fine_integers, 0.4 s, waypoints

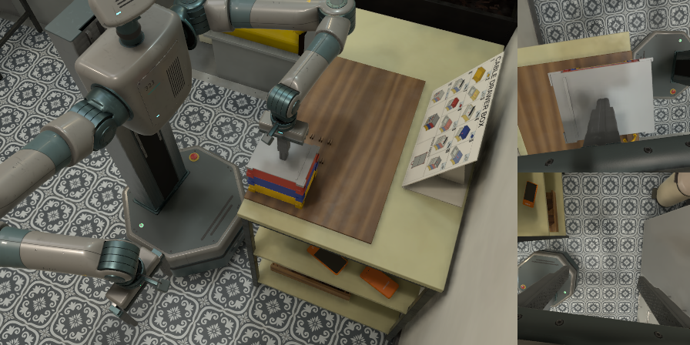R 440 -510 261, 0 0 -100, 0 -100 0, 128. L 495 42 178, 1 0 -100, -99 -15 -1, 0. Base. Camera 881 -627 1439, -29 40 -87, 85 52 -4
44008,-51038,26072,-31394,-3,10,12800,49495,4240,17836,-23819,20420,-79,0,0,0,0

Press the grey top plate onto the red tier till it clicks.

44200,-51048,27242,-31394,-5,49,12800,49466,4291,17052,-23844,20459,57,40,-5,1,1
